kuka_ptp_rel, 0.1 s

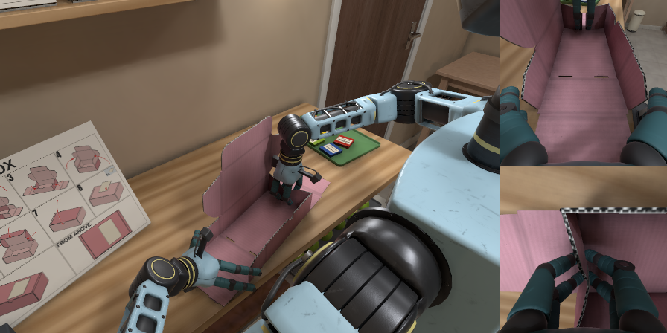R joints 73 35 -91 99 73 -81 -37, 452 -105 20, 2 0 -100, -22 98 0, 0, tips 17 -5 130, 19 8 131, -19 8 130, -19 -5 129. L joints 11 70 -41 113 116 -41 15, 393 159 29, 17 -81 -57, -98 -21 0, 112, tips 19 90 116, 19 -89 117, -19 -88 117, -19 92 115. Torso joints 754. Base. Camera 7 426 659, 59 -52 -61, -66 -75 1

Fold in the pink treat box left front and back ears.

R: GRIP(0.4)
L: PTP_REL {A1 -0.10, A2 0.14, A3 0.15, A4 0.04, A5 0.18, A6 -0.06, A7 -0.10}
L: SET_thumb({thumb_x 0.0, thumb_y 3.0, thumb_z -2.1})
L: SET_index({index_x 0.0, index_y 1.2, index_z 0.4})
